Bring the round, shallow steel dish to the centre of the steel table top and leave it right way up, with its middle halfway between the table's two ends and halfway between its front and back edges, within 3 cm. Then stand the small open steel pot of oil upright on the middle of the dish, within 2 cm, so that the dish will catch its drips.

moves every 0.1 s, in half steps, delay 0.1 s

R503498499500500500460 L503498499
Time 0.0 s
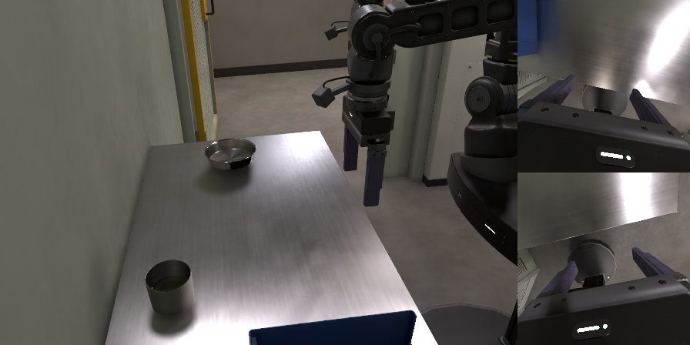C530 R560606516500600500489500599110e644527522 L541606420500600500489500599110e626533415

R496500503500502500460
R487502507499504502460
R472508515496506503500
R452514523496512503460
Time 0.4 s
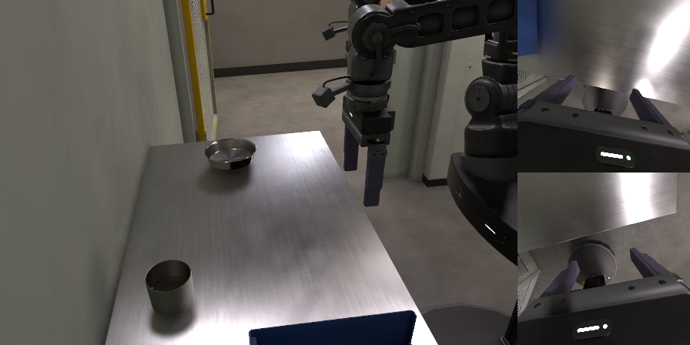C530 R557607517499600499491501600097e642527523 L541606420500600500489500599110e626533415

R445514528496514503460
R449510525495516506460e446550632
R452508523495516506461e452550597
R451512520495516504500e455538556
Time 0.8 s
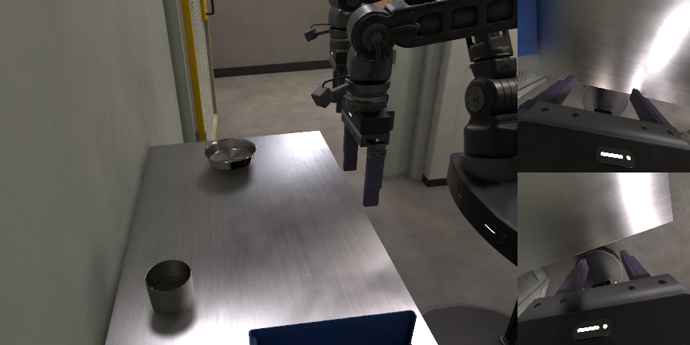C530 R546610523497600495502505600061e631534546 L541606420500600500489500599110e626533415

R437516526493522505500e455530531
R424520535489528508500e452530523
R418520537489532508500
R418518537491532509500
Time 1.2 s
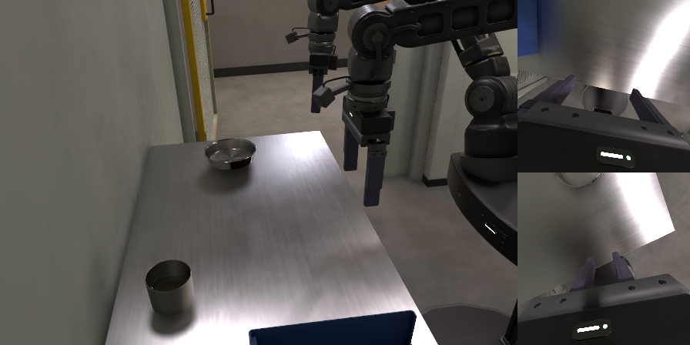C530 R531614530492599490520511597036e620542555 L541606420500600500489500599110e626533415

R420518537490532511500
R420518537490532511500
R418518537488532510500
R415522537488532510500
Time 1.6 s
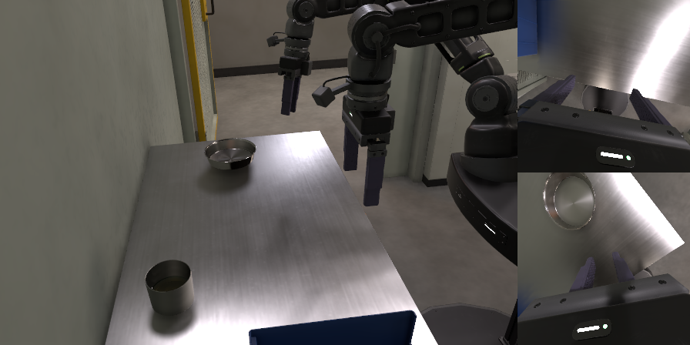C530 R512618538484598485542520588036e609552560 L541606420500600500489500599110e626533415

R414528536491532509500e445554506
R415534533491530509500
R430542522494524508500
R450546510496518507500
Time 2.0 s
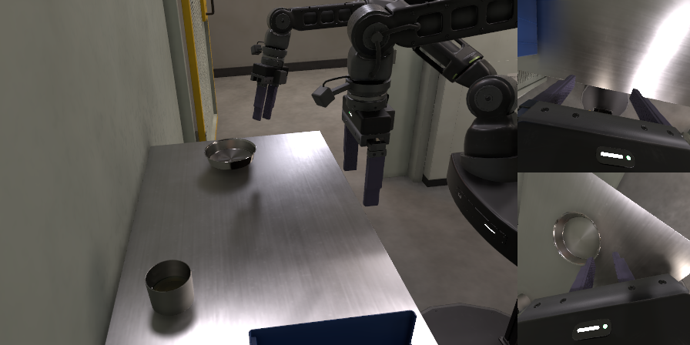C530 R494626545476595482560529575036e596563561 L541606420500600500489500599110e626533415

R472536501496512507500
R488522498497508505500
R496508498
hold
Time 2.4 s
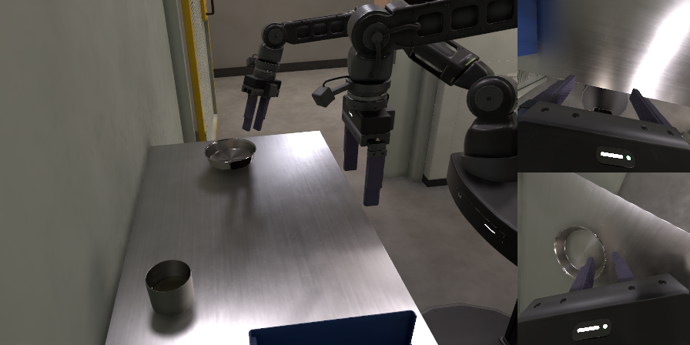C530 R488634546472594482565532569036e592569560 L541606420500600500489500599110e626533415

hold
R503498499
hold
R504496497
hold
R504496497
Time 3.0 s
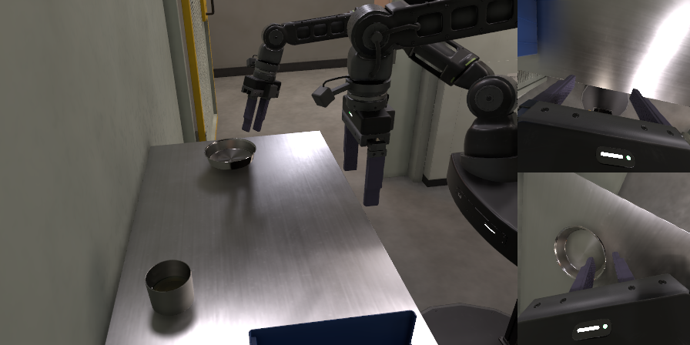C530 R488634546471594482565533569036e592569560 L541606420500600500489500599110e626533415

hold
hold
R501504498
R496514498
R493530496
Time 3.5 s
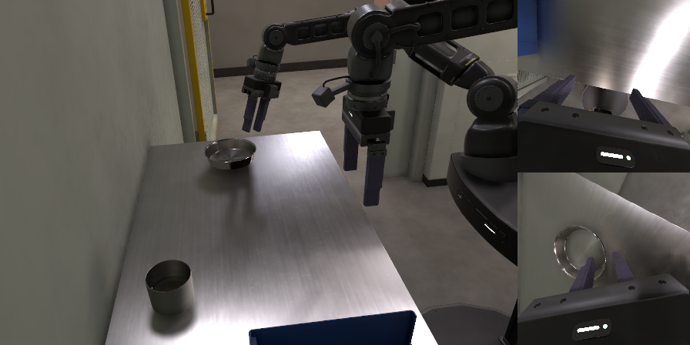C530 R488635546471594482565533569036e592569560 L541606420500600500489500599110e626533415

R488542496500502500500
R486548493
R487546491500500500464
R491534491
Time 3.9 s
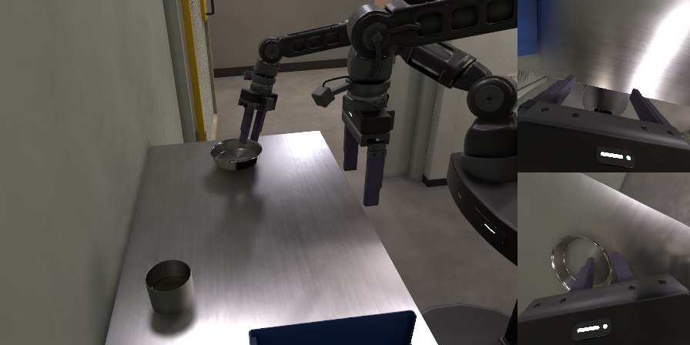C530 R484645544472594482565533568036e589573560 L541606420500600500489500599110e626533415

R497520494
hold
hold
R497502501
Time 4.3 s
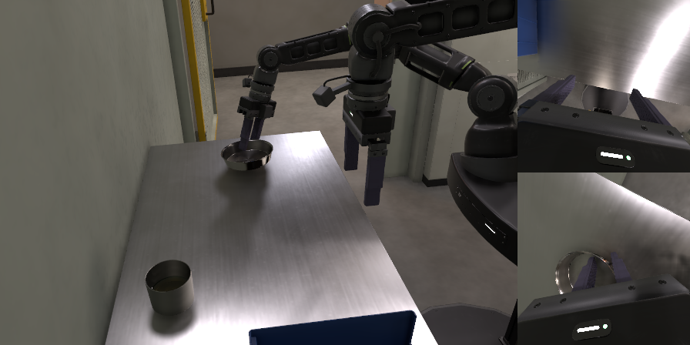C530 R484648543472594481564533569026e587576559 L541606420500600500489500599110e626533415

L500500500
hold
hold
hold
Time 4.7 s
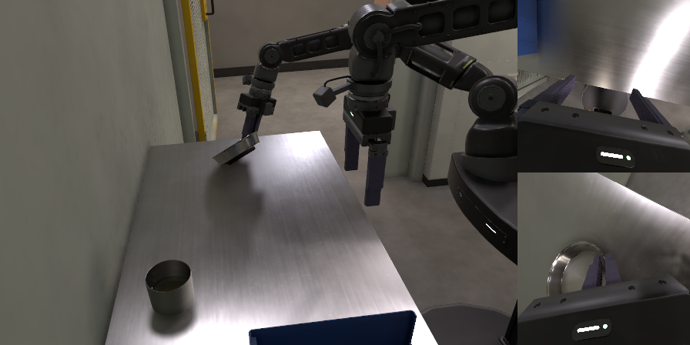C530 R483646543469593480563536569009e588575560 L541606420500600500489500599110e625533416

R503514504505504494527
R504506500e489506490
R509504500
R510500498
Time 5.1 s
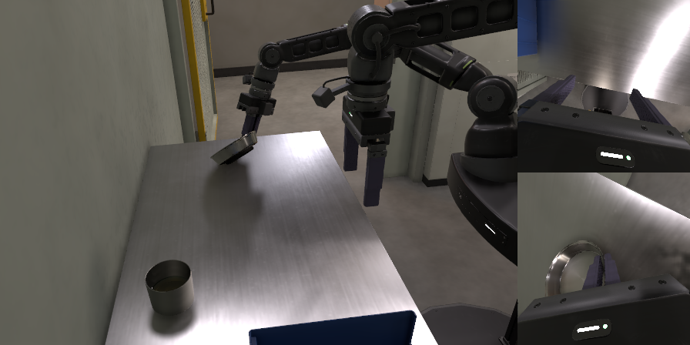C530 R483646543469593481564535568012e588575560 L541606420500600500489500599110e625533416

R511490497
R514488494
R517486493
R517482493
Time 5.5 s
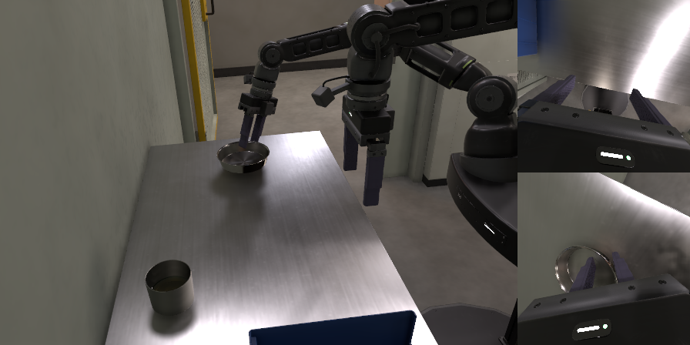C530 R485645542471594482565533568035e589574560 L541606420500600500489500599110e626533415

R522476493
R527470491
R531466489
R530466491
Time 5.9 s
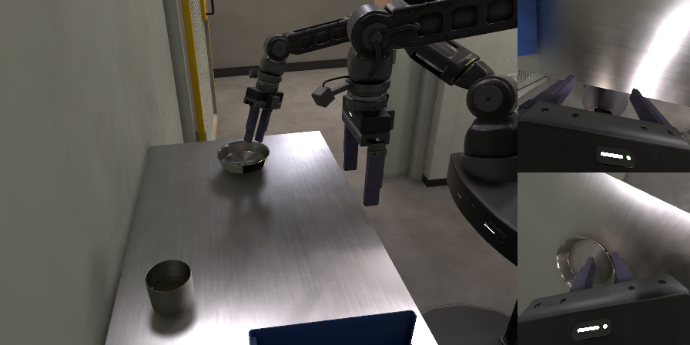C530 R490640540471594482565533568035e593568561 L541606420500600500489500599110e626533415

R522472493
R514482494
R509492496
hold
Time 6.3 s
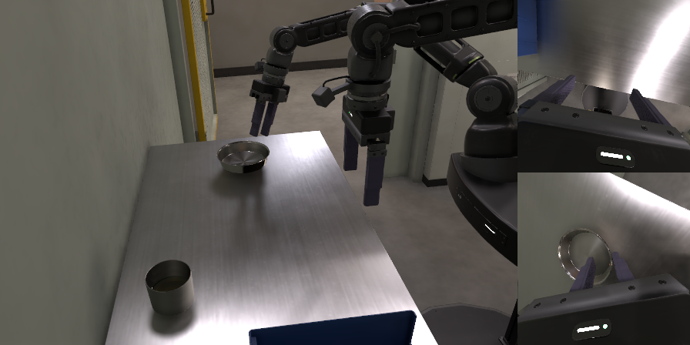C530 R493635539471594482565533568035e597563561 L541606420500600500489500599110e626533415

hold
R504504500
R506512501
R506528501
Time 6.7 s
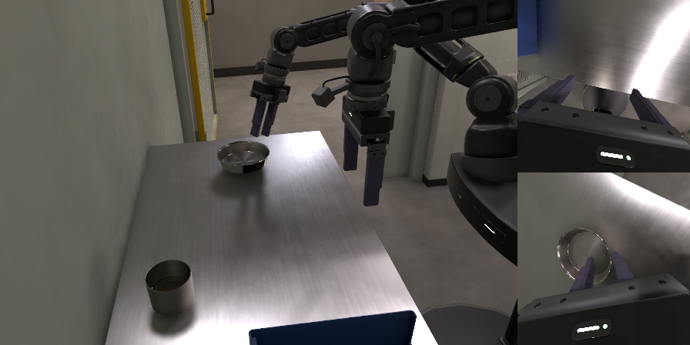C530 R494636539471594482565533568035e597563562 L541606420500600500489500599110e626533415

R503540499500498500500
R496544495e486524506
R490542493502500501464e480528503
R492532494
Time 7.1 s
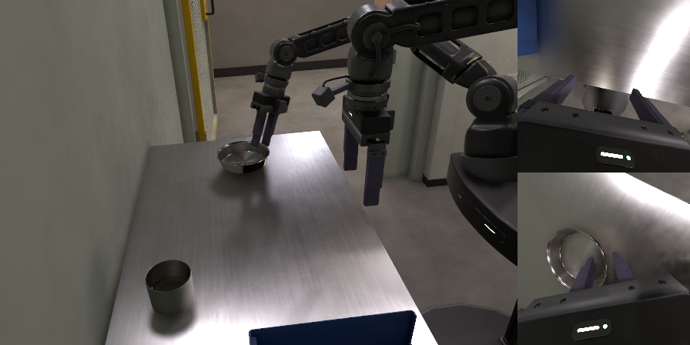C530 R493645539472594482565533569035e596566563 L541606420500600500489500599110e626533415

R497518494500500500500
R499506497
hold
hold
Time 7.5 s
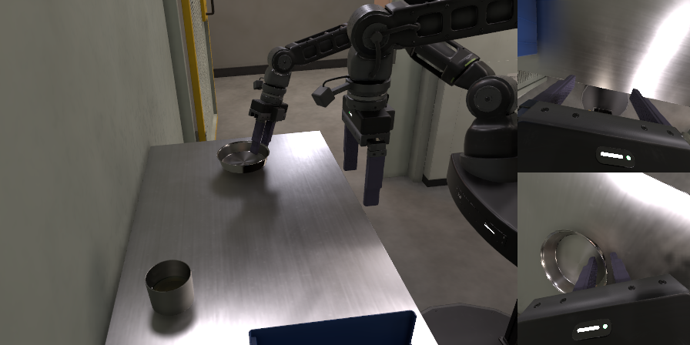C530 R492649538472594482565532569024e594569563 L541606420500600500489500599110e626533415

hold
hold
hold
hold
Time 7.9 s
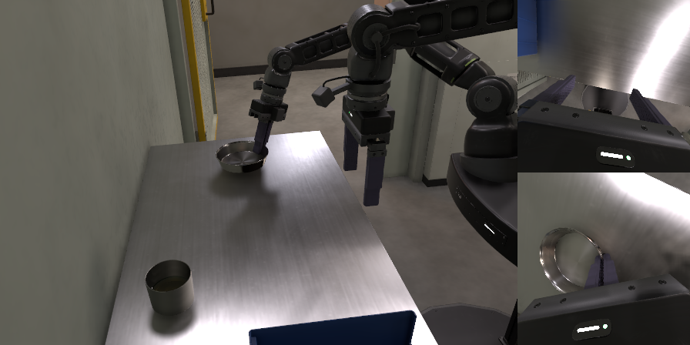C530 R492649538472594482565532569004e594569563 L541606420500600500489500599110e626533415

hold
R503488499
R503478499
R501460489
R504448479
R506450454499498502500
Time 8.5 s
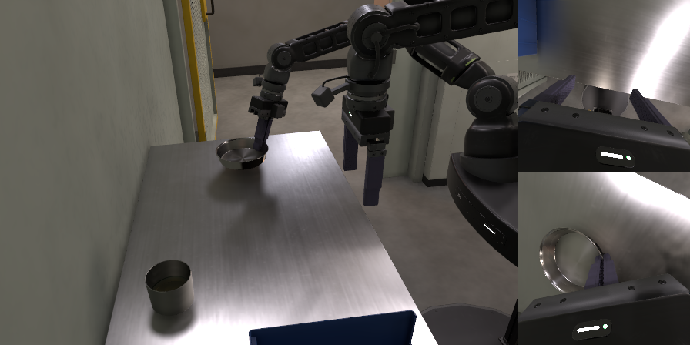C530 R492645538472594483565532569004e594568562 L541606420500600500489500599110e626533415

R508464428499494502500
R506478413499492502500
R507492409499490502500e481500479
R506496406499488502500
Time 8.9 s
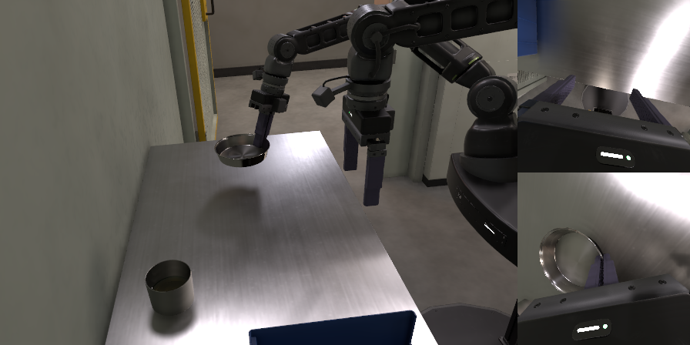C530 R493638524472594482563532571004e594563557 L541606420500600500489500599110e626533415

R507496404497488501500
R506494406497486501500
R507496409499486502500
R507498409499486502500
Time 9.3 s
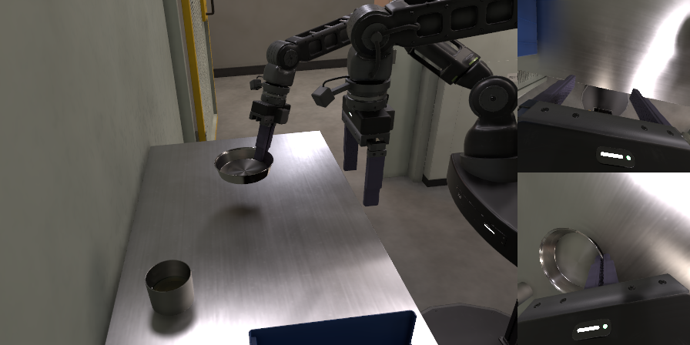C530 R494637503475594479555532577004e589564551 L541606420500600500489500599110e626533415

R506496406497486501500e471514465
R506496406497488501500e467518463
R504496405498488504500e470514458
R506496406498488504500e472514454
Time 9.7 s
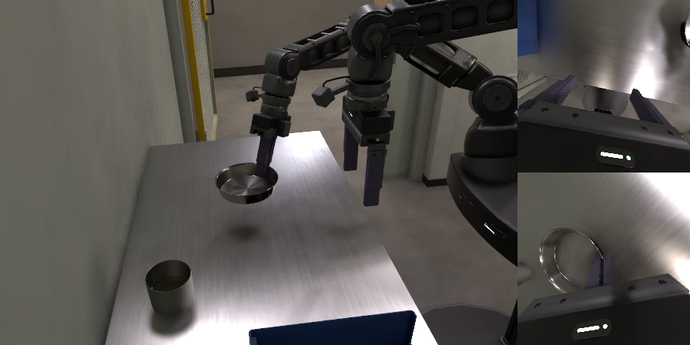C530 R495638483477594477548532582004e583566543 L541606420500600500489500599110e626533415

R507496409497488501500
R507496409497490501500
R506500413499492502500
R506508427499494502500
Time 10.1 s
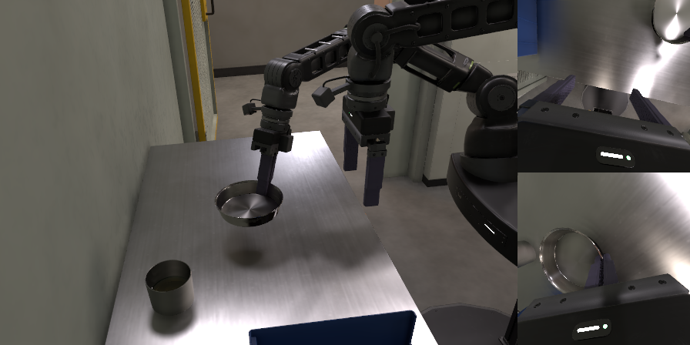C530 R496638463479594474540532586004e577569531 L541606420500600500489500599110e626533415

R505516446
R504516471496498503500
R503514490
hold
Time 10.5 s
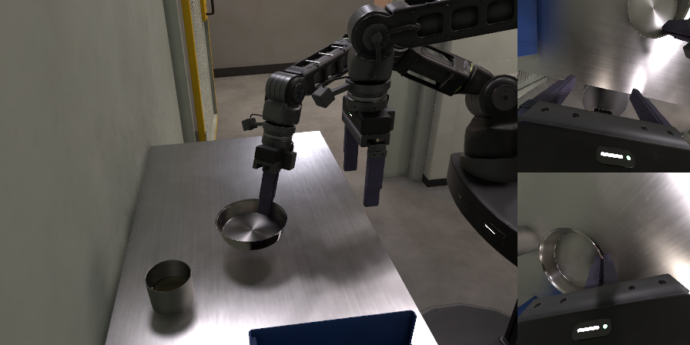C530 R496641450479594474537532587004e575571523 L541606420500600500489500599110e626533415

R504500502
R502496501500500500500
R502496501
hold
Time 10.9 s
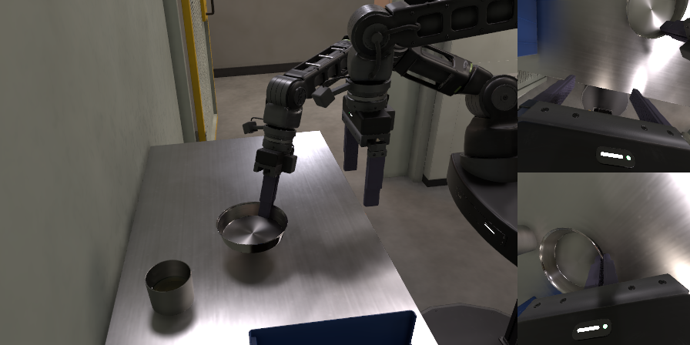C530 R496643450479594474537532587004e575572523 L541606420500600500489500599110e626533415

hold
R502502501
R503510499
R502518501
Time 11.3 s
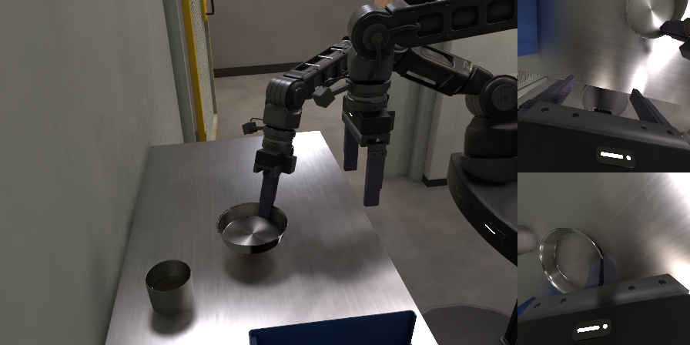C530 R497644450479594474537532587004e575572523 L541606420500600500489500599110e626533415

R502522501
R503518499
R503510499e492514503
hold
